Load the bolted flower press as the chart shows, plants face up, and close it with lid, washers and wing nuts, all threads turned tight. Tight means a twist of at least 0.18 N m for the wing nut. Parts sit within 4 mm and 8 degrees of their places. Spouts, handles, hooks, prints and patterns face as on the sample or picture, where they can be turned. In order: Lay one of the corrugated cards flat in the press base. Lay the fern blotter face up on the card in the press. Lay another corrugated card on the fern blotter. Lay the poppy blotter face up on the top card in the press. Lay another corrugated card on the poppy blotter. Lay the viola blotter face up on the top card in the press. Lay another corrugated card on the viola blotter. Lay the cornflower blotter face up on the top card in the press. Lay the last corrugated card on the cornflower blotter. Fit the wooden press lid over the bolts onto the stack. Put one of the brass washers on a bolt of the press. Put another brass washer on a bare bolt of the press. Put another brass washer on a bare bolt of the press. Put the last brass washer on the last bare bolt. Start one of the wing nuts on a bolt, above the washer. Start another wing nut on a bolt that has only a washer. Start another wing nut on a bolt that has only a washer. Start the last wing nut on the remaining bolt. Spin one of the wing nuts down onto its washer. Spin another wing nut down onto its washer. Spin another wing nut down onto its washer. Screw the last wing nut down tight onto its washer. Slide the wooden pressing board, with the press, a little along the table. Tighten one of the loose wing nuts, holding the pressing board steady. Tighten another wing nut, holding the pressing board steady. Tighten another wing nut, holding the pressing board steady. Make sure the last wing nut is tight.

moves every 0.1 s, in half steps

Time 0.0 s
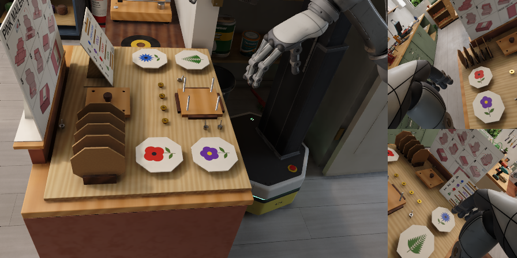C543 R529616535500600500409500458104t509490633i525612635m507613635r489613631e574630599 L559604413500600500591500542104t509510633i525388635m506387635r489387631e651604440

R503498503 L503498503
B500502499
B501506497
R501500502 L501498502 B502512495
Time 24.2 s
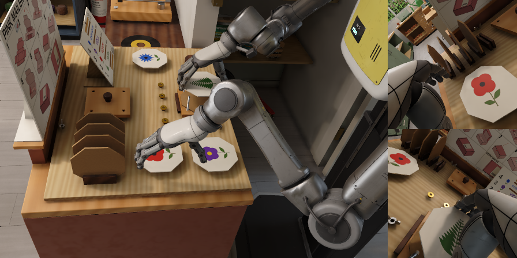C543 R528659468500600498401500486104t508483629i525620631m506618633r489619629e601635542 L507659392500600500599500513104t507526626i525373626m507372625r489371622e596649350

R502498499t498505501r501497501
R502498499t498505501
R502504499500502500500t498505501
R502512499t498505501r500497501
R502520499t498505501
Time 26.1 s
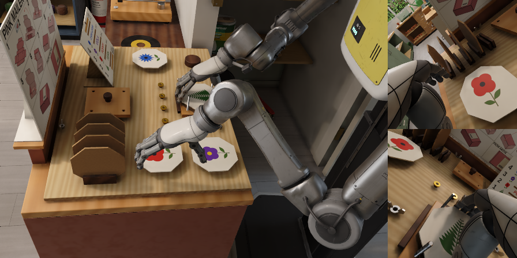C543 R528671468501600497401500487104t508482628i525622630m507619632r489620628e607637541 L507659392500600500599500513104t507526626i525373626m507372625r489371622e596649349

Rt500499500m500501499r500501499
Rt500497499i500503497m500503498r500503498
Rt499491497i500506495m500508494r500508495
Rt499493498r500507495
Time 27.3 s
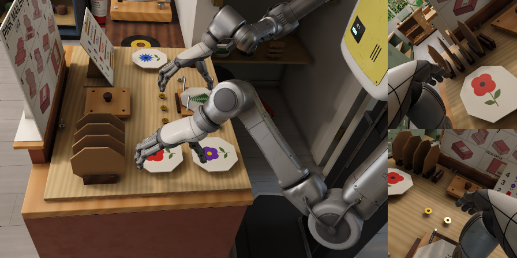C543 R516660464504597477401501487104t507476626i525628625m507627626r489628622e598634542 L507659392500600500599500513104t507526626i525373626m507372625r489371622e596649350

R406476477449502495500
R406478474448502497500
R408482470449502498500
R408486465448502497500
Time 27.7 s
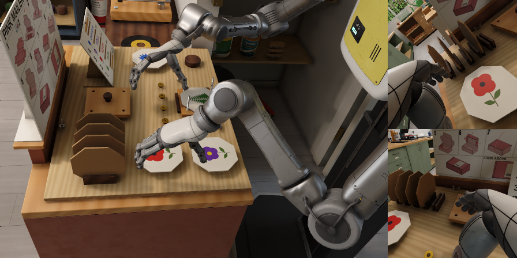C543 R493655455509579439401501486104t507476626i525628625m507627626r489628622e588632539 L507659392500600500599500513104t507526626i525373626m507372625r489371622e596649349

R412492456448502497500
R414496449448504497500
R419502443448504497500
R422504437448504497500
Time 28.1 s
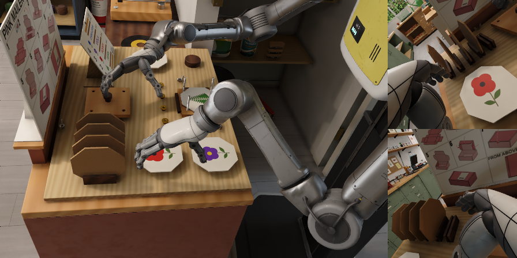C543 R477654444512553416401501487104t507476626i525628625m507627626r489628622e576632529 L507659392500600500599500513104t507526626i525373626m507372625r489371622e596649350

R425506435449502495500
R427510434452502496500
R438512432459504498500
R457516429467504498500
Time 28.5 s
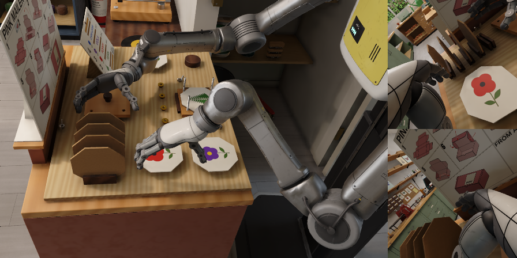C543 R460654428512517402401500487104t507476626i525628625m507627626r489628622e564632509 L507659392500600500599500513104t507526626i525373626m507372625r489371622e596649350

R480516441480502498500
R495512460
R503506482
R503500495500502500500
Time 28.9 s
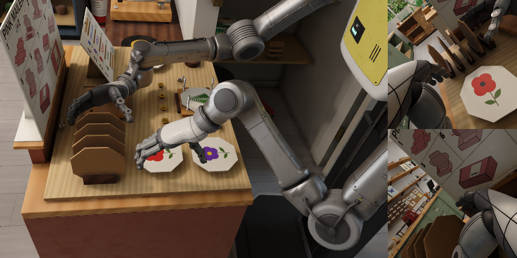C543 R459657420512511401401500488104t507476626i525628625m507627626r489628622e560631497 L507659391500600500599500513104t507526626i525373626m507372625r489371622e596649349

hold
hold
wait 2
R504498502
hold
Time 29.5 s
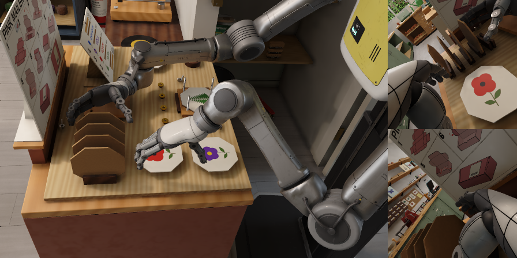C543 R459657420511510401401500488104t507476626i525628625m507627626r489628622e560632497 L507659391500600500599500513104t507526626i525373626m507372625r489371622e596649349

R504496502
hold
hold
hold
hold
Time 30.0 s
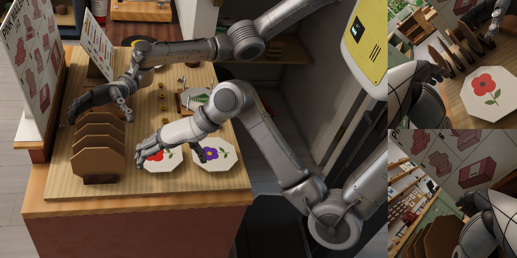C543 R459657420511510401401500488104t507476626i525628625m507627626r489628622e560632497 L507659391500600500599500513104t507526626i525373626m507372625r489371622e596649349

Re498504478
Re503508466
hold
hold
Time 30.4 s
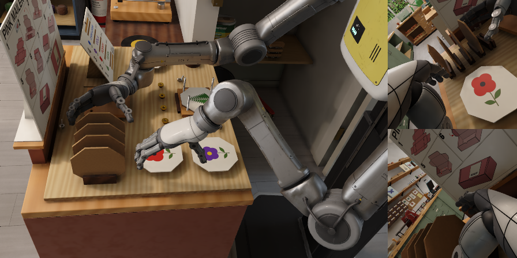C543 R459656420512510401401500488104t507476626i525628625m507627626r489628622e562633493 L507659391500600500599500513104t507526626i525373626m507372625r489371622e596649349

hold
R504502492
R503506482
R504508476
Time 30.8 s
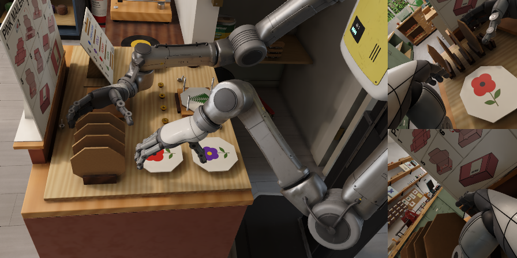C543 R459658418512510401401500488104t507476626i525628625m507627626r489628622e562633492 L507659392500600500599500513104t507526626i525373626m507372625r489371622e596649349

R504508476
R505506481
R504504486
R504500492
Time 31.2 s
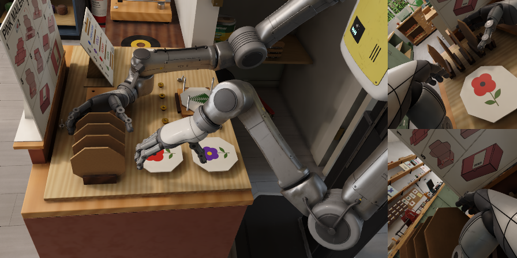C543 R459660414511510401401500488104t507476626i525628625m507627626r489628622e561633489 L507659391500600500599500513104t507526626i525373626m507372625r489371622e596649349

R503498497
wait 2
Rt501504501i500497502m500497502r500496503
Rt501505502i500493505m500494505r500493505
Rt501505502i500490507m500491507r500495504
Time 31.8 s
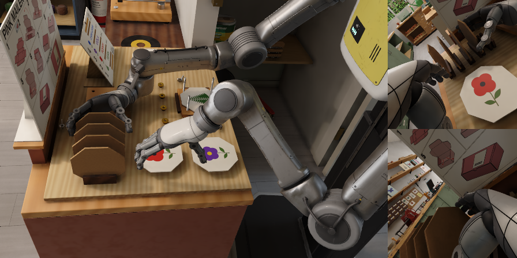C543 R460660414511510401401500488104t507479627i525625627m507625628r489625625e561633488 L507659391500600500599500513104t507526626i525373626m507372625r489371622e596649349

Rt500504502i500495503m500496503r500494503
Ri500497501m500496502r500495503
Rt500502500m500500499r500493504
Rt499505502i499496502m500498500
